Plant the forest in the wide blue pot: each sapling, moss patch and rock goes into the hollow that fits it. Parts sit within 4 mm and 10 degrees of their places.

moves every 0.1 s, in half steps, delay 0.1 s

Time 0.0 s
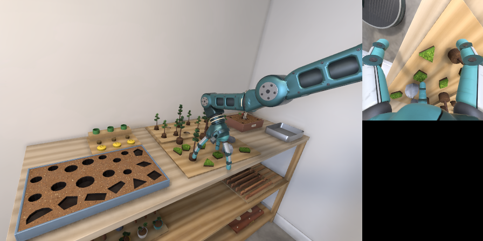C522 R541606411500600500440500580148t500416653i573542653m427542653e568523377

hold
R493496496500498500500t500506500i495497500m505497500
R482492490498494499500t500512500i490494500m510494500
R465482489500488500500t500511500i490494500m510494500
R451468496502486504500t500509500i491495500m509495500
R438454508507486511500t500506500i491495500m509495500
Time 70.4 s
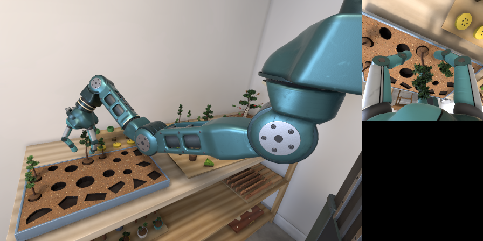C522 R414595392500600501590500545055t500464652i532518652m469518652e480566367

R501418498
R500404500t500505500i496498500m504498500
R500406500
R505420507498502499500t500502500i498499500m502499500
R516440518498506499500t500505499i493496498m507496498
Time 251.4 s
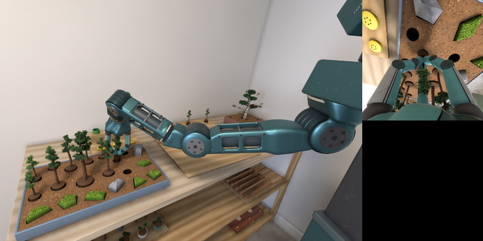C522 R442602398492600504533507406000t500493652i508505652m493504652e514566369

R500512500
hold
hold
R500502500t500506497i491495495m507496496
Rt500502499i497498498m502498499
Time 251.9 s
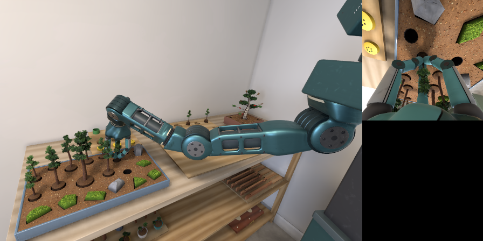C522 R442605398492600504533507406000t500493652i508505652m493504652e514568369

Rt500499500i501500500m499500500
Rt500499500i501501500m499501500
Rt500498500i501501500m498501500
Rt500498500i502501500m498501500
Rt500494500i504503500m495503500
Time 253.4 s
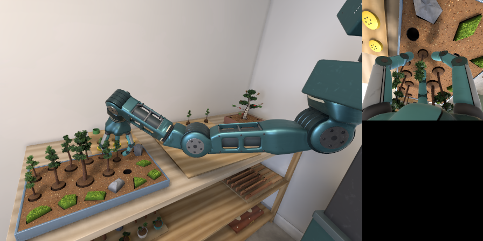C522 R441600398492600504533507406046t500469652i527516653m473516652e514565369

R500418500
R503412504
R506422509
R514442526
R524460545500502498500
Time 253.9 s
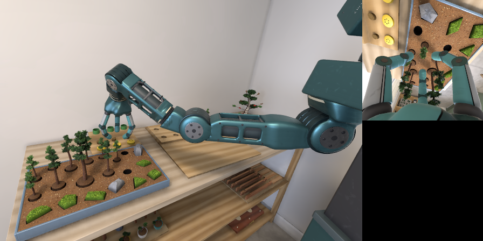C522 R442580399492600504533507406046t500469652i527516653m473516652e511553370

R535478567500504498500
R547490585502504500500
R557498598502504500500
R559498602502504500500
R559500602502504500500
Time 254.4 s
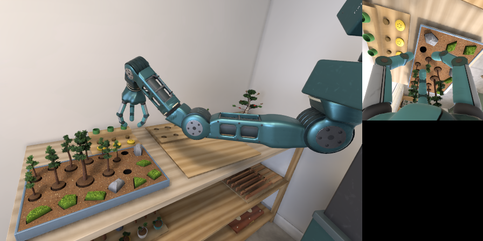C522 R453576419493600505530507405046t500469652i527516653m473516652e514556381

R560502602
R559502602502502500500
R561504601504504499500
R563506599
R563504599502504502500
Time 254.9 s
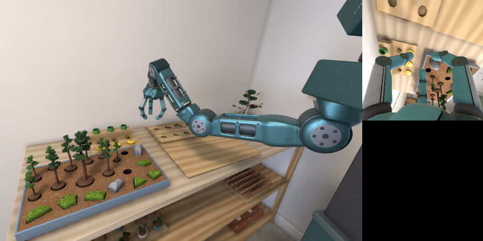C522 R469577444493599508527509404046t500469652i527516653m473516652e522562396

R563504599502504502500
R563504601504504501500
R563506599504502501500
R565506599504502501500
R565506597504504501500
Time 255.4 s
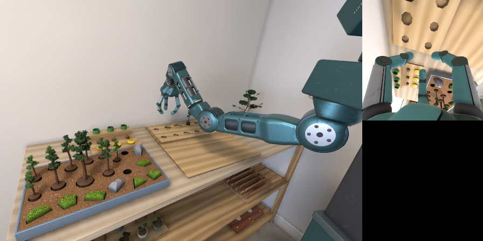C522 R485578470492599510525512404046t500469652i527516653m473516652e532563411

R565504599505504503500
R565504597505502503500
R567506596505502503500
R567508596505502503500
R566514594507504505500
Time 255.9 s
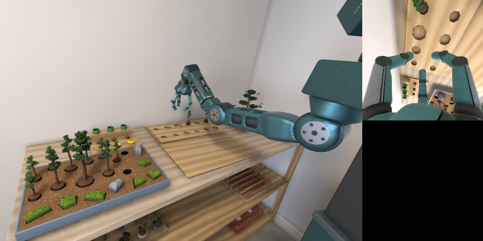C522 R502580494490599513522515404046t500469652i527516653m473516652e544560423

R563516589
R558520578505502503500
R545516561505502503500
R532516543505502503500
R518510525
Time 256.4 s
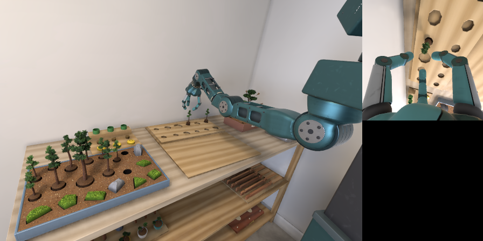C522 R517584514488598517519519404046t500469652i527516653m473516652e555554432

R508504511502500502500
hold
hold
hold
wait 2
R498500498
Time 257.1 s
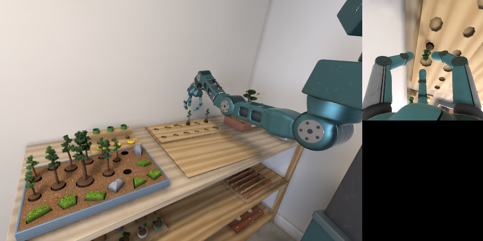C522 R519585516487597519519521404046t500469652i527516653m473516652e557553433

hold
hold
hold
R500514500
R500530500
R500550500
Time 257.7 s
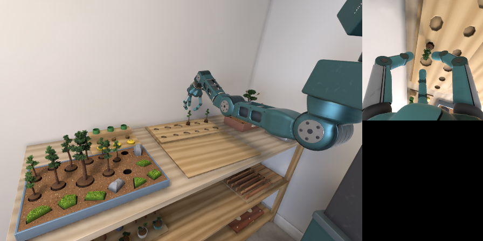C522 R518586516487597519519521404046t500469652i527516653m473516652e557554433

R500564500t500502500i497499500m502499500
R500572500t500508500i493496500m507496500
R500570500t500512500i490494500m510494500
R500558500t500512500i489494500m510494500
R500540500t500503500i498499499m502499500
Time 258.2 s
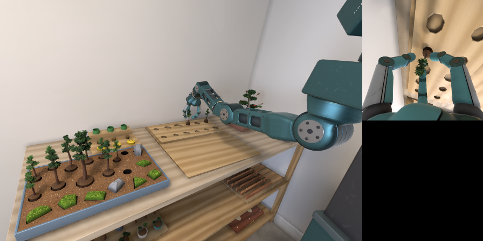C522 R518601516487597518519521404033t500476652i522513653m478513652e558563431

R500520500t500504498i494496497m506497497
Rt500502500i498499500m502499500
Rt500504501i497498501m503498501
R502500500
Rt500504500i496498500m503498500
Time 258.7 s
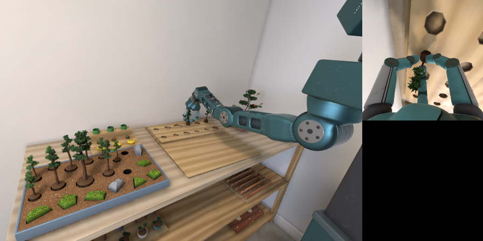C522 R518607516487597519519521404018t500483652i515509652m484509652e558565430

Rt500506500i495497500m505497500
Rt500506500
Rt500505500i496497500m504498500
Rt500506500i495497500m505497500
Rt500505500i495497500m505497500
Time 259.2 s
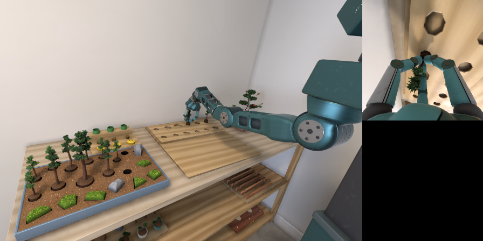C522 R518607516487597519519521404005t500490653i510506653m489506653e558565430

Rt500501499i499499499m501499499
Rt500504497i495497496m505497496
Rt500507495i490495493m509495493
Rt500509495i488493493m512493493
hold
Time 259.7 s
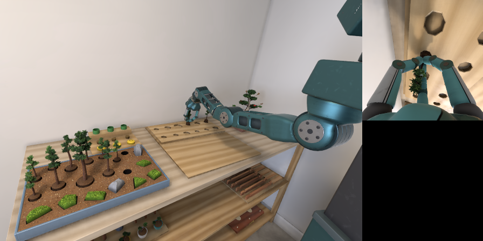C522 R518607516487597518519521404001t500493652i508504652m491505652e558565430

Rm511494494
hold
hold
R500484500
R498468498
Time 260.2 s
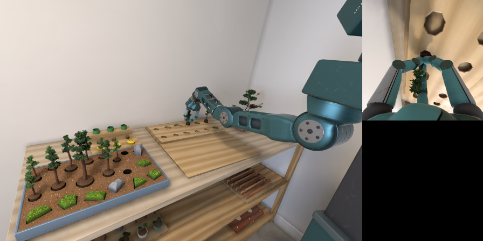C522 R518607516487597518519521404000t500494652i507504652m491505652e558565430

R495450495
R488446488500502500500
R475452474498504498500
R460468456496506499500
R442482435494508501500
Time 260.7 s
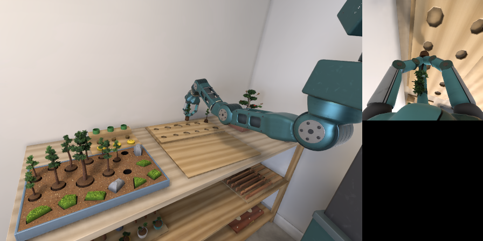C522 R515595512488598518517520404000t500494652i507504652m491505652e556562430

R432490422494510501500
R427494413494510501500
R426494409494510501500
R426498407494510501500
R426496409494510501500
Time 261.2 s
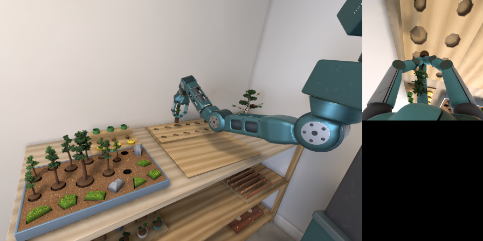C522 R497593492488598515509516402000t500494652i507504652m491505652e545567421

R428500409494510501500
R428500409494510501500
R430500408494508503500
R430498408496508503500
R432500406496510503500
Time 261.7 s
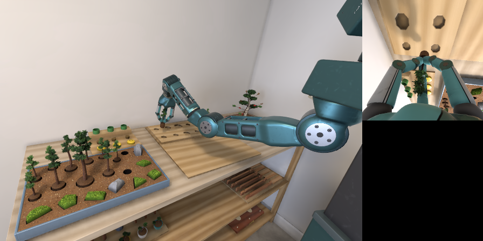C522 R478593469487598511500512401000t500494652i507504652m491505652e533568409

R432500406494510503500
R432500406494510503500
R432500406496508503500
R433500404496508503500
R437500403497510505500
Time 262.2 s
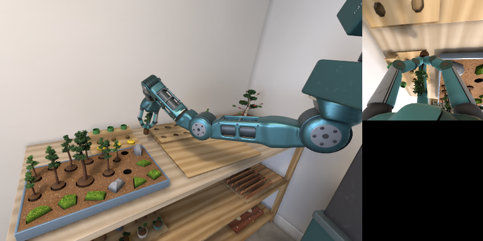C522 R460593445486598510492508401000t500494652i507504652m491505652e522564396

R443502400497510505500t500507497i488495493m512494493
R451508399496510503500
R462512407496508501500i488495493m512494493
R474512417496506501500i488495493m512494493
R484512438498504500500i488495493m512494493
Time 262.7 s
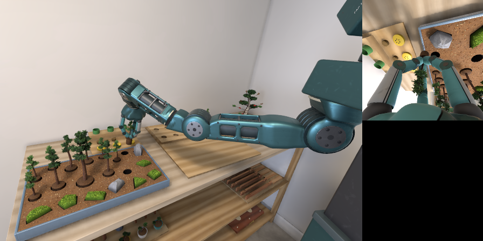C522 R447595420484598508483505402000t500494652i507504652m492505652e515558381

R493512457498504500500i488495493m512494493
R496506478i488495493m512494493
Ri488495493m512494493
R500498500i488495493m512494493
Ri488495493m512494493
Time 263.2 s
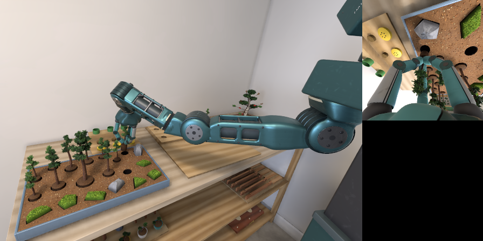C522 R445596412484598507481504402000t500494652i507504652m492505652e513558376

Ri488495493m512494493
Ri488495493m512494493
Ri488495493m512494493
R502506502i488495493m512494493
R507514503i488495493m512494493
R507526503i488495493m512494493
R504532501i488495493m512494493
R500532500i488495493m512494493
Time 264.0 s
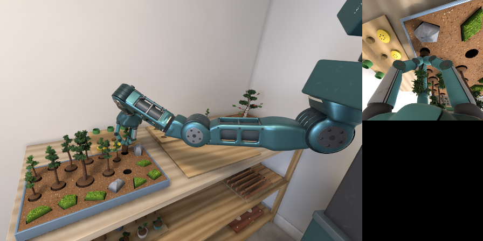C522 R446599413484598507481504402000t500494652i507504652m492505652e514561376

R498528500i488495493m512494493
R500522500i488495493m512494493
R500510500i488496493m512494493
Ri488496493m512494493
Ri488496493m512494493
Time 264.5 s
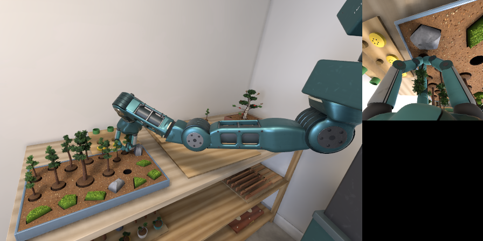C522 R446606413484598507481504402000t500494652i507504652m492505652e515564376

Ri488496493m512494493
R500500500t500503498i494498497m506497497
R500502500t500499500i500500501m501500500
Ri501500500m499500500
Rt500499500i501501500m499501500
Rt500498500i501501499m498501500
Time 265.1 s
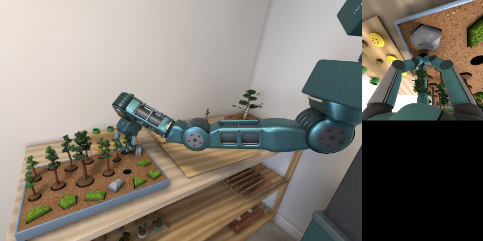C522 R446606413484598507481504402002t500492653i509505653m491505653e515564376

Rt500497499i502501499m498501499
Rt500491500i507504500m493504500
Rt500486500i512507500m489507500
Rt500482500i515509500m485509500
Rt500485500i513507500m487507500
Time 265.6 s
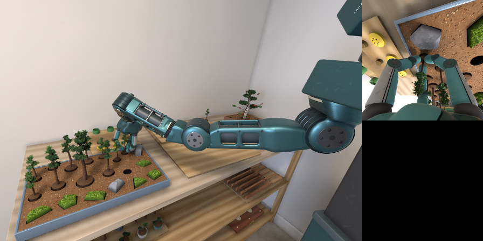C522 R446606413484598507481504402017t500483652i514508652m484509652e515564376

Rm493504500
R500496500
R500492500
R500488500
R502484500
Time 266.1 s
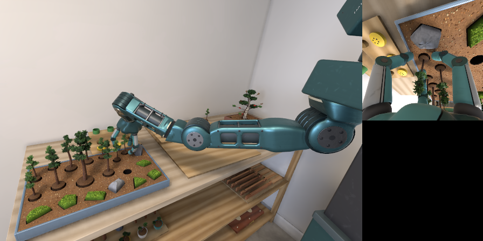C522 R446605413484598507481504402046t500469652i527516652m473516652e515564376

R502480500
R500470500
R500456500
R500438500
R500420500
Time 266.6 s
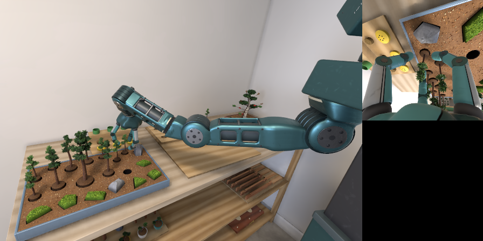C522 R446598413484598507481504402046t500469652i527516652m473516652e514560376

R502412502
R505418507500500498500
R513436520499498496500
R523458539499496496500
R536476559497494496500
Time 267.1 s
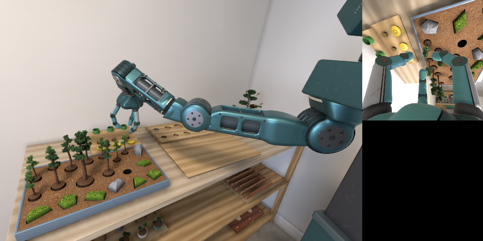C522 R447579414485599507482504402046t500469652i527516652m473516652e512547378

R549486577497492494500
R559490589497490492500
R564494593497490492500
R567494596497490494500
R568498594499490494500
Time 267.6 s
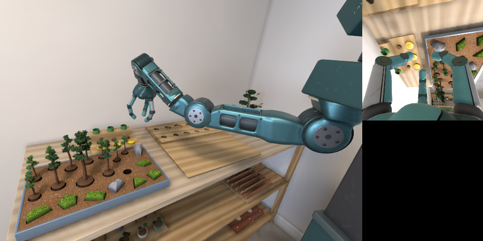C522 R460575433489599504489503401046t500469652i527516652m473516652e517550391

R568498594499488494500
R568500592499488494500
R570498594499490494500
R570500594499490494500
R570498592499490496500
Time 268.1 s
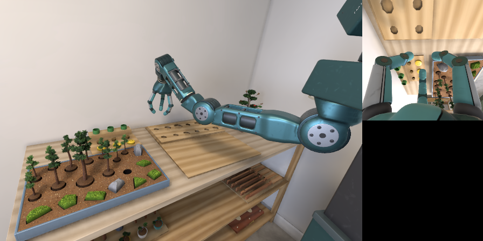C522 R478574457494600501499501400046t500469652i527516652m473516652e526553406

R570500592499488496500
R572500591499488496500
R572500591499488496500
R569498584500490498500
R561498573502492498500
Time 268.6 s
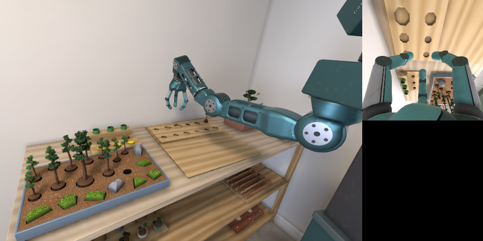C522 R497574480498600500509500400046t500469652i527516652m473516652e538549420

R548498557502492498500
R535500541
R520500525502496500500
R510500512
hold
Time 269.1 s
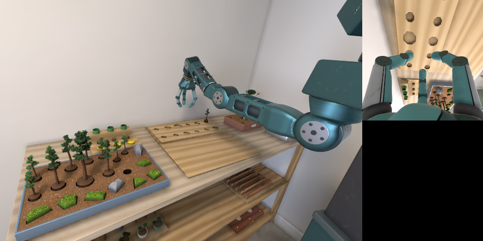C522 R508574493500600500515500401046t500469652i527516652m473516652e546543427

hold
hold
B500500503
B500500512
B500500526
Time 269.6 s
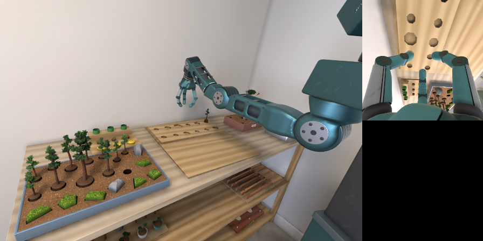C522 R508574494500600500516500401046t500469652i527516652m473516652e546543427

R495500497 B500500540
B500500552
R496500496 B500500563
R498500498 B500500571
B500500576
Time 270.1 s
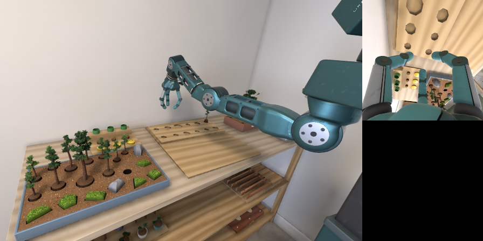C522 R482574476500600500532500405046t500469652i527516652m473516652e533543418

B500500579
B500500581
B500500579
B500500574
B500500567
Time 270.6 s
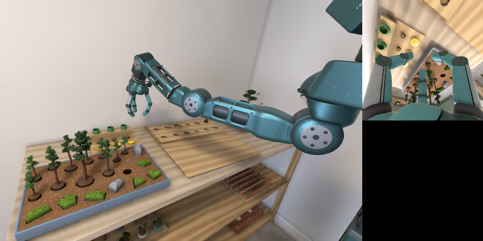C522 R448574438500600500557500418046t500469652i527516652m473516652e513543396

B500500558
B500500548
R501500503 B500500535
B500500521
R503500504 B498500508
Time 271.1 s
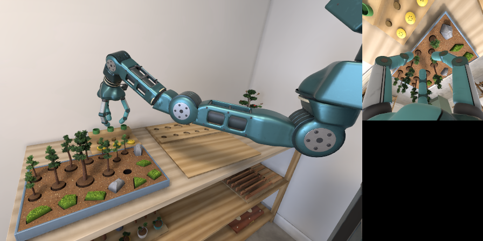C522 R433574410500600501571501429046t500469652i527516652m473516652e503543379

R504498506 B490500501
B477500499
R504496497 B462500500
B450500500
B441500501
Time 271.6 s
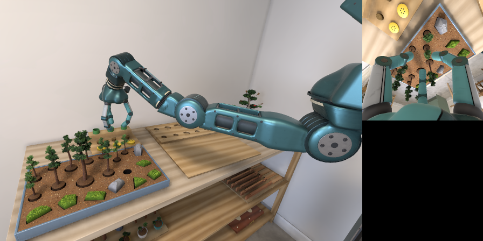C522 R440575403500600500571500430046t500469652i527516652m473516652e509543372

B436500501
B437500501
B441500500
B450500500
B461500500
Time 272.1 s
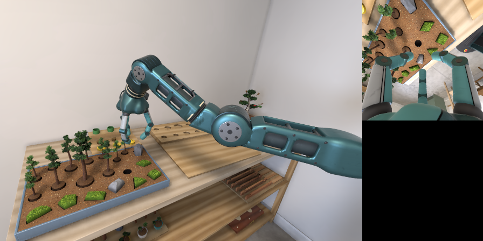C522 R463574380499600500571501430046t500469652i527516652m473516652e531543351

B475500500
hold
B499500493
B501500480
R500502504 B500500464
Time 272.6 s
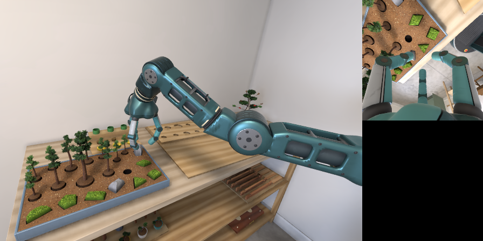C522 R470574376500600500571501429046t500469652i527516652m473516652e540543343

R505496503 B500500451
B500500441
B500500432
R499502504 B500500426
B500500421
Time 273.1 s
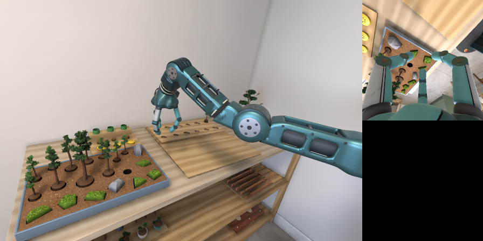C522 R488574407500600500555501417046t500469652i527516652m473516652e548543359

B500500419
R504498499 B500500420
B500500425
B500500431
B500500440
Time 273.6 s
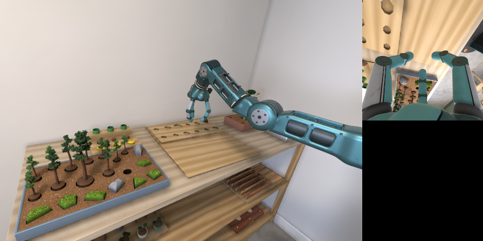C522 R523574444500600500531500405046t500469652i527516652m473516652e568544381

R498500498 B500500450
R498500498 B500500462
B500500476
R496500499 B500500490
R493500497
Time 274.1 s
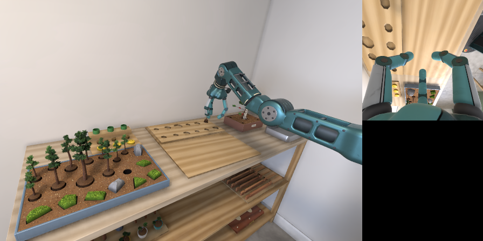C522 R544574458500600500517500401046t500469652i527516652m473516652e582543391

hold
hold
hold
hold
R500500500 B503500500
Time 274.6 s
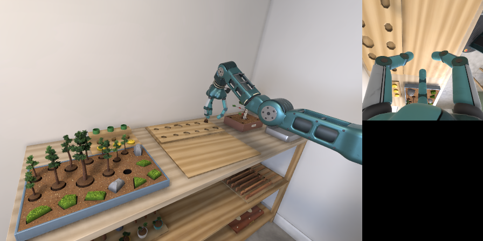C522 R543574458500600500517500401046t500469652i527516652m473516652e581543391

B513500500
B527500500
B542500500
B553500500
B561500500
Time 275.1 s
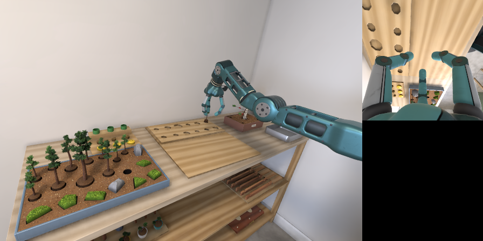C522 R540574469500600501517501401046t500469652i527516652m473516652e580543400

B564500500
B564500500
B560500501
B553500501
B542500500
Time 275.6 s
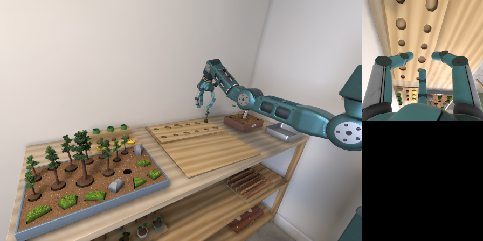C522 R534575501500600500517500401046t500469652i527516652m473516652e574543432

B529500500
B514500500
hold
hold
hold
